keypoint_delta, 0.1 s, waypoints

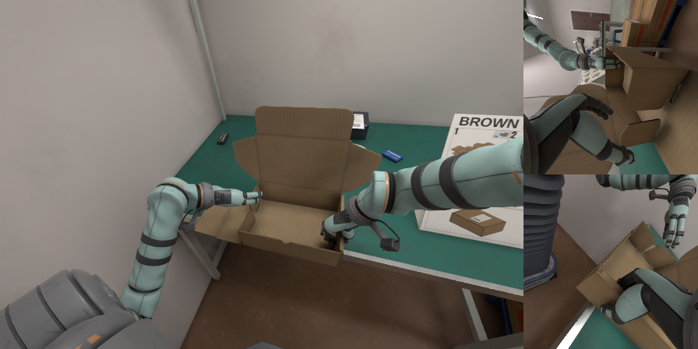R 144 497 248, 21 98 -6, -93 22 30, 4, tips 12 32 103, 17 48 103, 4 49 102. L -91 434 363, 29 71 65, -96 19 21, 65, tips 12 -1 105, 18 -78 106, 3 -79 106. Base. Head 34 35. Camera 1312, -7 69 72, 99 11 0

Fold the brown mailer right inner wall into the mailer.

R499502500497500500506498498t506533479i500485494m500491496 L441499505506541453528492485t500510498i500489499m500490499 B500500500 E495500
